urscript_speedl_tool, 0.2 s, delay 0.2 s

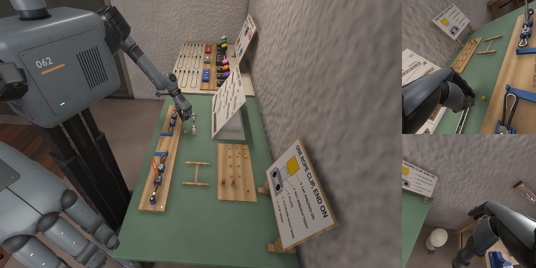R -164 262 105, 0 100 0, 88 0 -47, 96, tips 17 -13 122, 29 106 123, 6 107 125, -18 107 121. L -90 703 883, 2 100 -1, -77 2 64, 0, tips 17 -40 124, 24 -53 125, 6 -52 125, -13 -40 66. Base. Camera 794, 1 68 73, 100 -2 0

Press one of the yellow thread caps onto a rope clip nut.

speedl(in_tool([0.000, 0.000, 0.000, 0.00, 0.00, 0.00]), a=5) # right
rq_move(0) # right
set_thumb([0.000, 0.000, 0.000]) # right
set_index([0.000, 0.000, 0.000]) # right
set_middle([0.000, 0.000, 0.000]) # right
set_ring([0.000, 0.000, 0.000]) # right
speedl(in_tool([0.000, 0.000, 0.000, 0.00, 0.00, 0.00]), a=5) # left
rq_move(233) # left
set_thumb([-0.004, 0.073, 0.008]) # left
set_index([0.005, -0.076, 0.009]) # left
set_middle([0.000, -0.061, 0.004]) # left
set_ring([0.000, 0.000, 0.008]) # left
set_base([0.000, 0.000, 0.00])
